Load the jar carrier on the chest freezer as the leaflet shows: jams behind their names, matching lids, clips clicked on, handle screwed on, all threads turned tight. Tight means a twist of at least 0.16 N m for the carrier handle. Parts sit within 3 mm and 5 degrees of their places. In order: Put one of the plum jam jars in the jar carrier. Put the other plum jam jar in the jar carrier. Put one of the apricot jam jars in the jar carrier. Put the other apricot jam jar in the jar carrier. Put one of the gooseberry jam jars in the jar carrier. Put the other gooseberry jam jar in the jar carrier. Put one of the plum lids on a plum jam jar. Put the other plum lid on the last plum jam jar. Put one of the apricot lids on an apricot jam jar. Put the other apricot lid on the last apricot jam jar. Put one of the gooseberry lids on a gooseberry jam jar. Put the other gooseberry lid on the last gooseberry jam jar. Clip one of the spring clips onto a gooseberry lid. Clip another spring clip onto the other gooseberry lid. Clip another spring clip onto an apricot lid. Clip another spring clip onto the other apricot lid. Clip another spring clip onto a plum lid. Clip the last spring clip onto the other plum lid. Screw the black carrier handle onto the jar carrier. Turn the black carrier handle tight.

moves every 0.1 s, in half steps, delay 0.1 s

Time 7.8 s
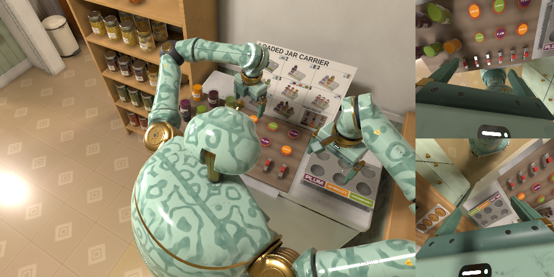C553 R576666348500600500438500579110e598624279 L528683421500600501561501421110e463642448

hold
B500501503
B500502509
R497498500 L497500500 B500504518
B500506528
B500507537
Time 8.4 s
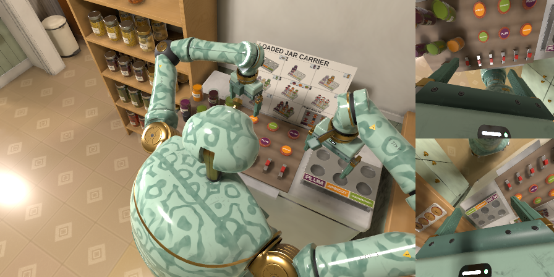C553 R573666354500600500434500575110e599624287 L521683424499600501565501424110e455642448

B500509545
B500511552
B500513559
B500514565
B500515572
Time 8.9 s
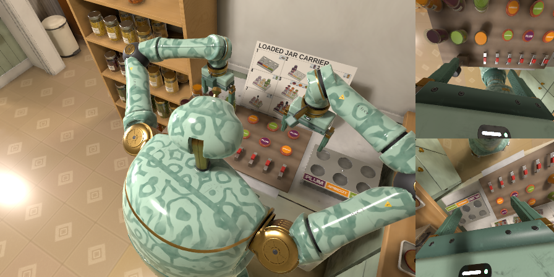C553 R559666377500600500420500560110e597624317 L493683436499600501579501439110e424642445

B499516575
B499516578
B500517581
B500517581
R500500500 B499517581
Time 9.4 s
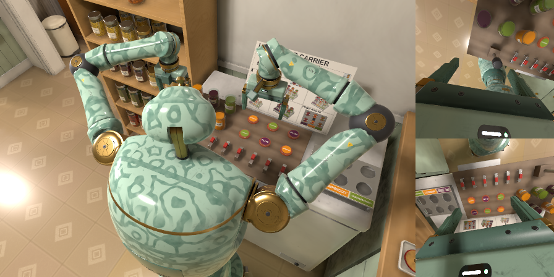C553 R533666402500600500407500537110e588624350 L455683441499600500593501462110e389642434

B499517581
B500516578
B500515573
L503498500 B500515569
B500514564
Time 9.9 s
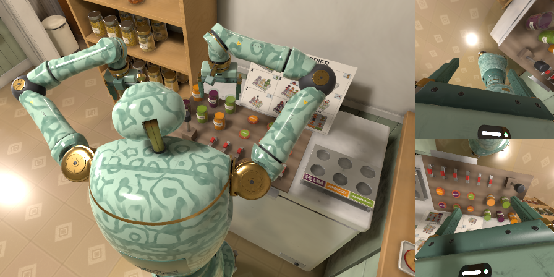C553 R499666420500600500400500509110e567624387 L413683435499600500600501491110e352642408

B499512558
B500511551
B500509542
B500507534
B500505526
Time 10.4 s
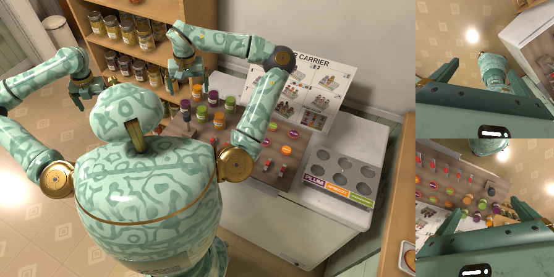C553 R472666427500600500401500488110e542624410 L385683423499600500599501511110e329642382

B500504517
hold
hold
hold
hold
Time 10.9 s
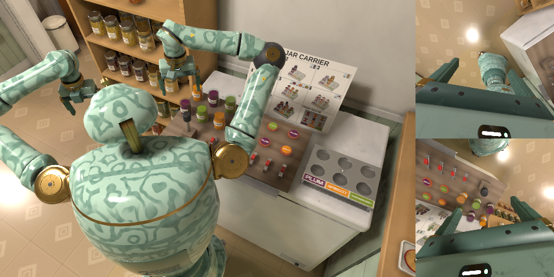C553 R469666427500600500401500485110e539624413 L381683421499600500599501514110e326642378

hold
R498498499500546500500
R501500498500592500500
R501500498500610500500
R500498500500610500500
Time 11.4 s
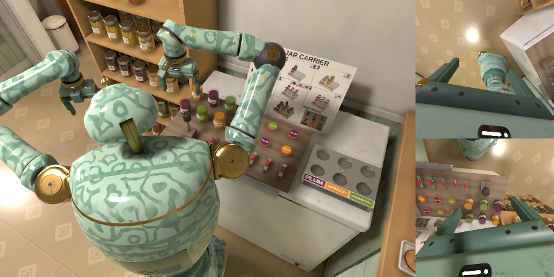C553 R469666427500600500408500539110e539625413 L381683421499600500599501514110e326642378

R500498500500610500500
R501500498500610500500
R501500498500610500500
R501500498500610500500
R498500499500610500500
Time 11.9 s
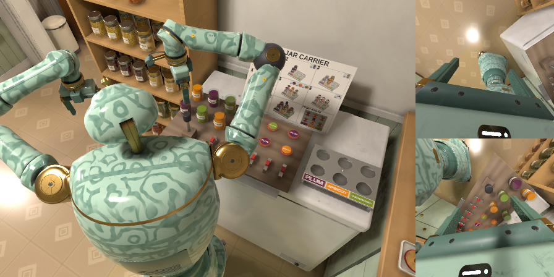C553 R469666427500600500477500597110e539626414 L381683421499600500599501514110e326642378

R499502502501606498466
R498512512501578498500
R498528524500550500500
R495548540500536500500
R494562552500534500500
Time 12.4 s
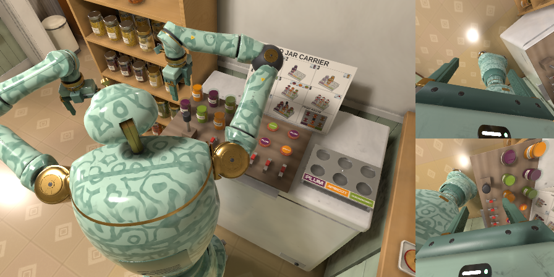C553 R468671431500600500549500587076e538628416 L381683421499600500599501514110e326642378

R493568559502534501500
R493572562502534501500
R493572562500534500500
R493574562501534498500
R492574563503534500500
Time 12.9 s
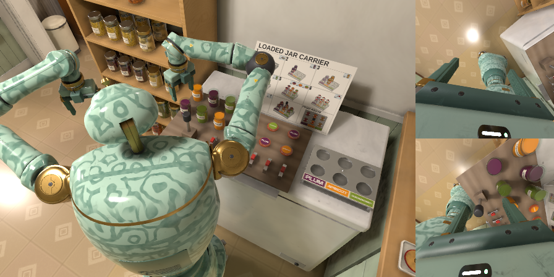C553 R466692449500600499577500564076e534641424 L381683421499600500599501514110e326642378

R492574560502534501500
R493568556502534501500
R495562550503534500500
R495550537503534500500
R495536525502532501500
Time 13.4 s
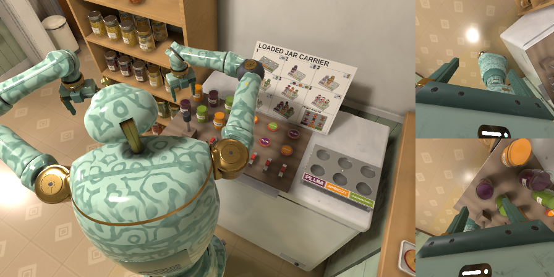C553 R464709463500600499592500538076e529651429 L381683421499600500599501514110e326642378

R498518512502518501500
hold
hold
R500498497500500500500
R500500500
R500514500
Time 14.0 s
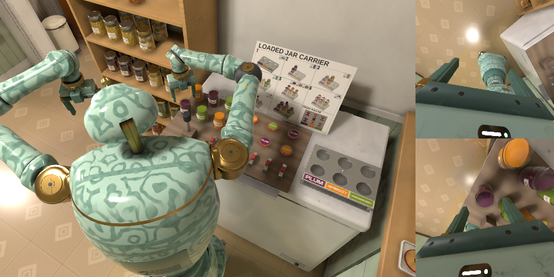C553 R464712465500600500596500528076e527654430 L381683421499600500599501514110e326642378

R500532500
R500544500
R500546500
R501540498
R501530498
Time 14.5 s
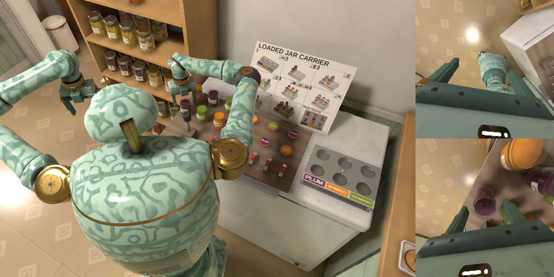C553 R464722466500600500596500528076e527659431 L381683421499600500599501514110e326642378

R501516498
R500508500
hold
hold
R500498497500500500462
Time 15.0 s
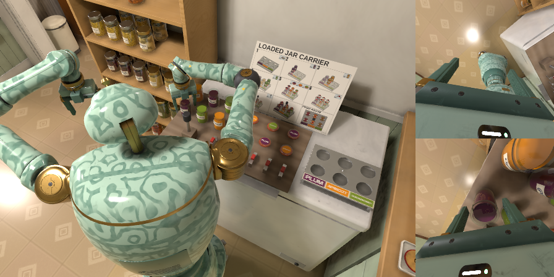C553 R464726466500600500596500528076e527662431 L381683421499600500599501514110e326642378

hold
hold
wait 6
R500496497
hold
hold
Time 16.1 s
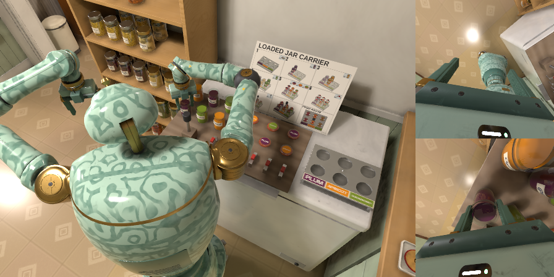C553 R464726465500600500596500528051e527662431 L381683421499600500599501514110e326642378

R500498500
R500494500
R500476500
R501452498
R503426497
R504402495
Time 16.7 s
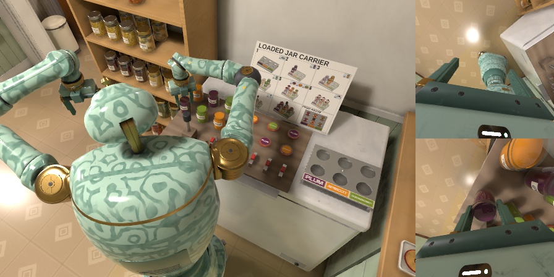C553 R464717465500600500596500528051e528657430 L381683421499600500599501514110e326642378

R515392491
R527396486
R545404477
R564420467
R583442459
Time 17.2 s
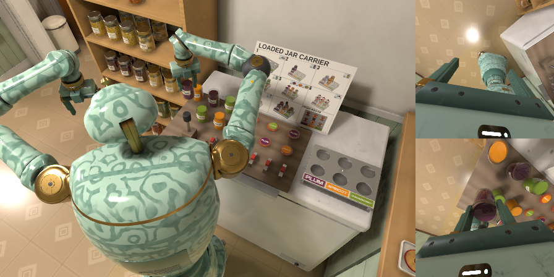C553 R472693462500600500596500528051e533644426 L381683421499600500599501514110e326642378

R595466454
R598488451
R599504449
R600514450
R600520450
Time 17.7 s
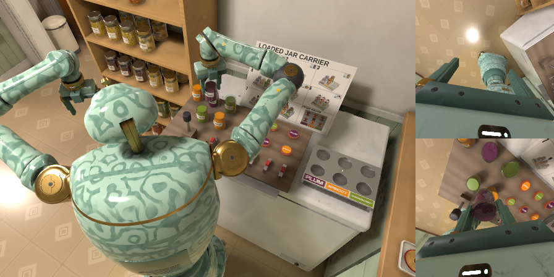C553 R497688450500600500596500528051e556642412 L381683421499600500599501514110e326642378

R598522451
R598522451
R598522451
R598522451
R598522451
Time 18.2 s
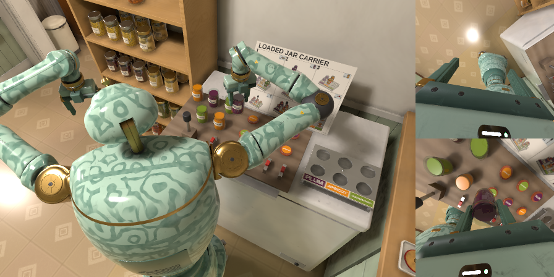C553 R527695436500600500596500527051e579655387 L381683421499600500599501514110e326642378

R598522451
R598522451
R596522452
R598522454
R599524452
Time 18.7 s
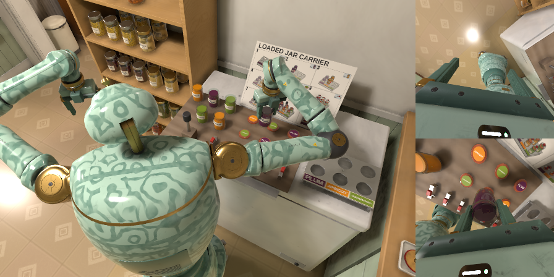C553 R554701423499600500596501527051e586672363 L381683421499600500599501514110e326642378

R599522452e503522412
R599522452e499500413
R599522452e493486417 Le500500500
R599520452e491484423
R599520452e489492434
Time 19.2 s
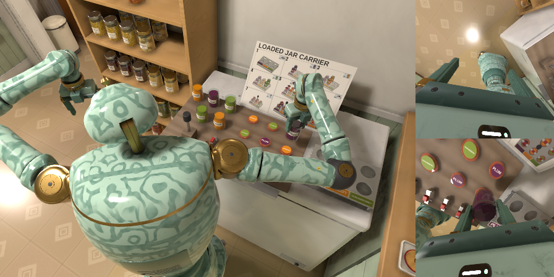C553 R580707411499600500596501527051e585673341 L381683421499600500599501514110e326642378

R599522452e488498446
R592524454501500498500e489500460
R581522461e492500472
R564518470e494500479
R545516477
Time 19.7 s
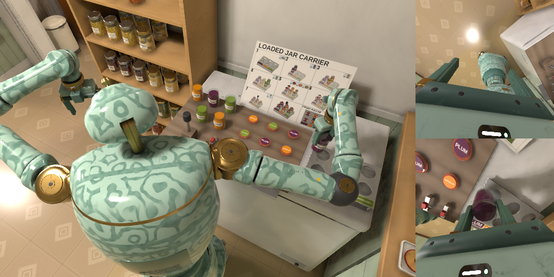C553 R603714400499600501596501527051e582674331 L381683421499600500599501514110e326642378

R523510488
hold
hold
hold
hold
hold
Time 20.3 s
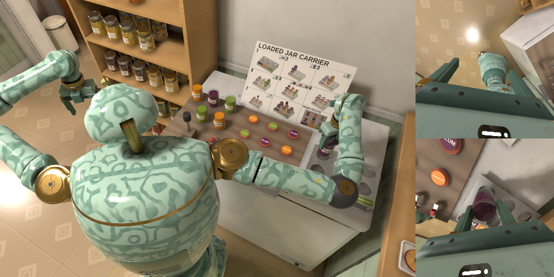C553 R606715398500600500596500527051e582674331 L381683421499600500599501514110e326642378

hold
R499498502
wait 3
R503506500
R506518502
R503532503
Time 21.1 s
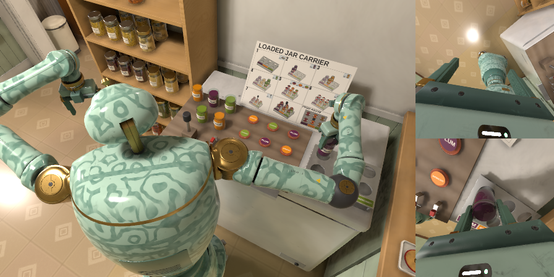C553 R606717399500600500596500527051e582674331 L381683421499600500599501514110e326642378

R500542500
R498538499e497522497
R500530500
R500516500
R498508499500500500516
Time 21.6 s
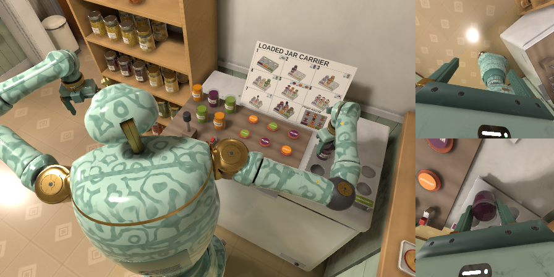C553 R607726399500600500596500527051e582678331 L382683421499600500599501514110e326642378

hold
hold
hold
hold
hold
R500478500
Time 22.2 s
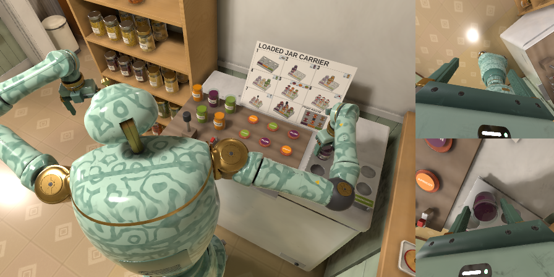C553 R606727399500600500596500528067e582679331 L381683421499600500599501514110e326642378

R500456500500500500508
R496432502e505476507
R489416507
R472416521
R450428536
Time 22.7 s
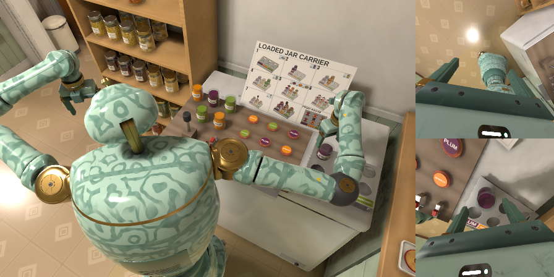C553 R605711400500600501596500527075e583673332 L381683421499600500599501514110e326642378

R431454549
R419480558
R416496561
R415502562
R415502562
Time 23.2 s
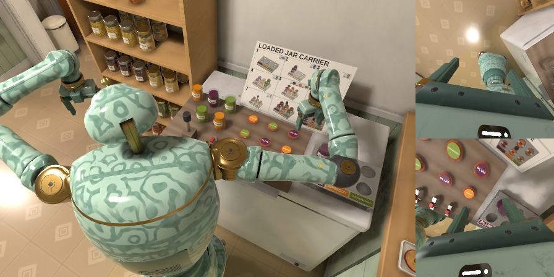C553 R585703415501600500596499527075e585669343 L381683421499600500599501514110e326642378

R414502561
R414504561
R415504562
R416502561
R416502561
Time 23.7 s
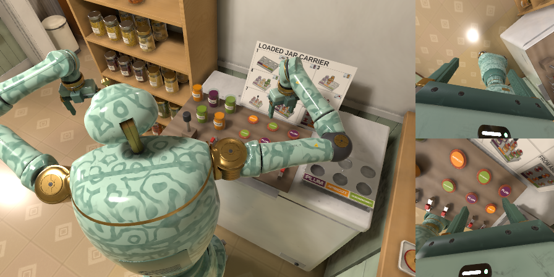C553 R561704432501600500596500527075e586667364 L381683421499600500599501514110e326642378

R415502562
R416504561
R415504562
R417502564e460490586
R415502562e453488586
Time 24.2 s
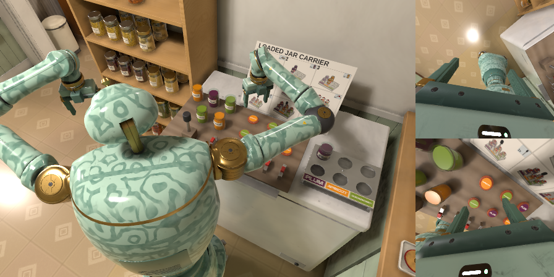C553 R538705449500600500596500528075e579665387 L381683421499600500599501514110e326642378

R415502562e449486577
R417502564
R418502562
R416506561
R417506564
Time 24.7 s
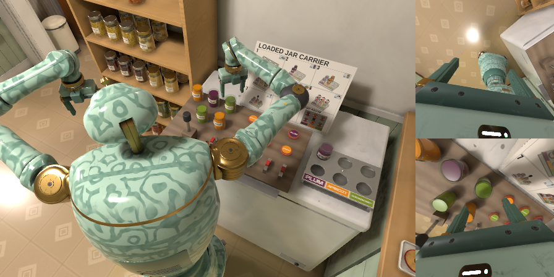C553 R515706465500600499596500528075e564662409 L381683421499600500599501514110e326642378

R422510560
R432514551
R455522536
R475526521
R491516508
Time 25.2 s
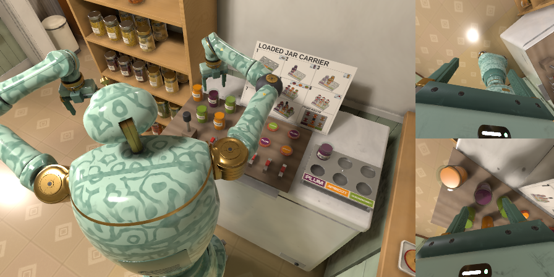C553 R497711479500600499596500528075e544663424 L381683421499600500599501514110e326642378

R497504503
hold
hold
R501516498
R503534500
R503544500
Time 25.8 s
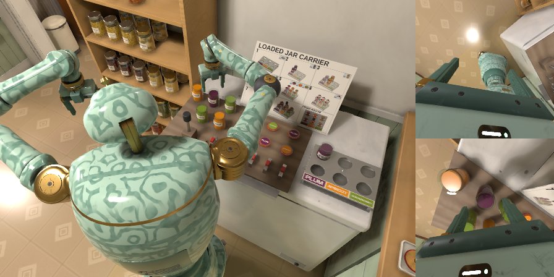C553 R497715479500600500596500528075e544666424 L381683421499600500599501514110e326642378

R501548498
R498540499
R498530499
R500518500
R501506498
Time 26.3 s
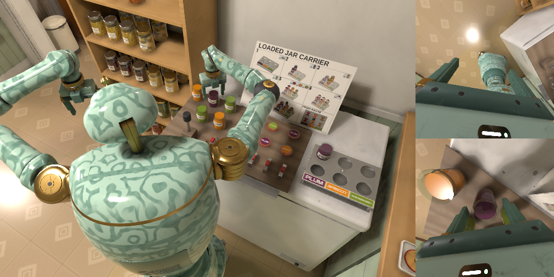C553 R497725479500600500596500528075e544671424 L381683421499600500599501514110e326642378

hold
R498500499
hold
R500500500500500500462
R501498498
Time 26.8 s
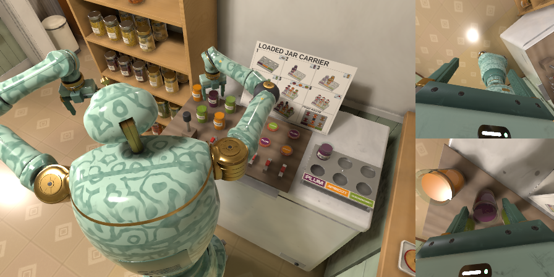C553 R497726479500600500596500528075e544671424 L381683421499600500599501514110e326642378

hold
hold
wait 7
R500498497
hold
hold
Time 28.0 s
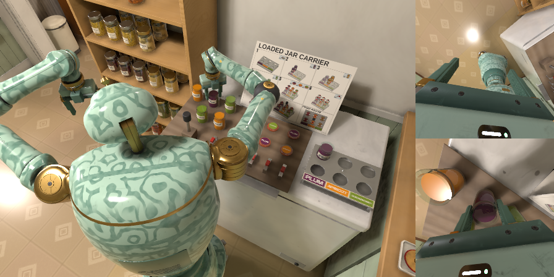C553 R497726479500600500596500528051e544671424 L381683421499600500599501514110e326642378

hold
R501476498
R503452497
R505426494
R509410489
R519402480
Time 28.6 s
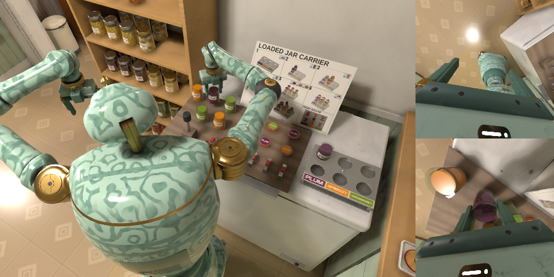C553 R497717478500600500596500528051e545666424 L381683421499600500599501514110e326642378

R531404469
R545416454
R557432443
R567454434
R573472428
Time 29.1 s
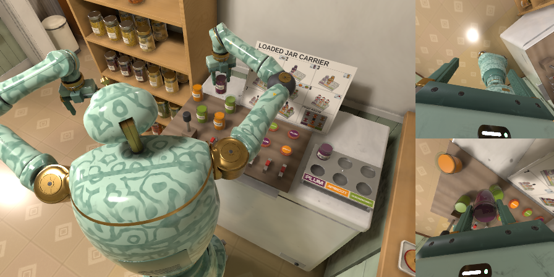C553 R509693467500600501596500528051e559654413 L381683421499600500599501514110e326642378

R575488424
R575500422
R575506422
R576510423
R575512424
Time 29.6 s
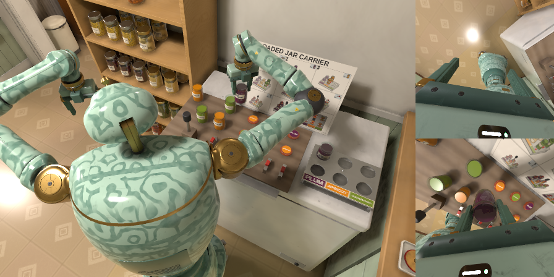C553 R529692447500600501596500528051e577658391 L381683421499600500599501514110e326642378

R575512424
R574512423
R575512424
R575512424e521542406
R575514424
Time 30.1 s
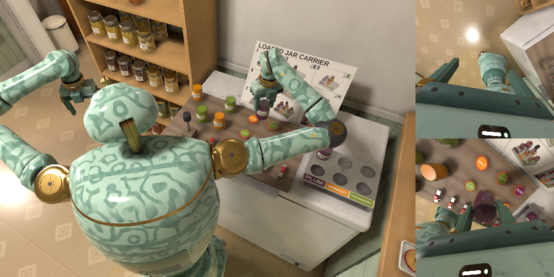C553 R550696427500600501596500528051e586667366 L381683421499600500599501514110e326642378

R575514424e504524397 Le502500501
R575512424e497504394
R576510423e489484390
R576512423e481478394
R575514424e476490403
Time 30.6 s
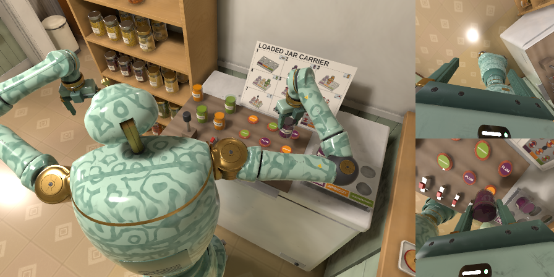C553 R570700407500600501596500528051e584668337 L381683421499600500599501514110e326642378

R574516426
R574522426
R571528429
R562536437e472510446
R552542447e478518461
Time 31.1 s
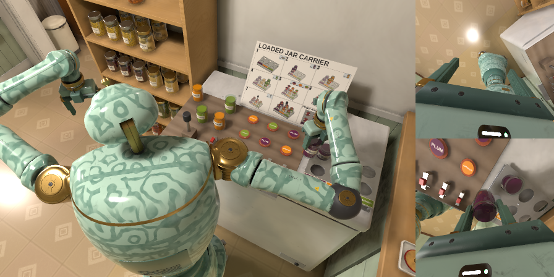C553 R590707388500600500596500528051e576669317 L381683421499600500599501514110e326642378

R534542465
R517536483500500500500
R507518495
R501504498
hold
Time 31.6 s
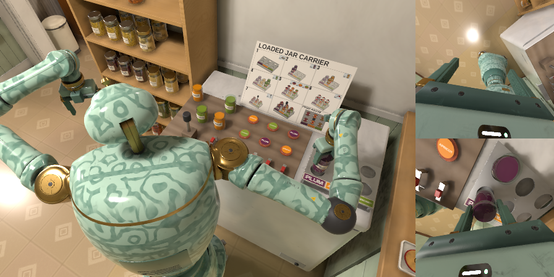C553 R597716382500600500596500528051e574672313 L381683421499600500599501514110e326642378

hold
R500508500
R500520500
R500532500
R497538500
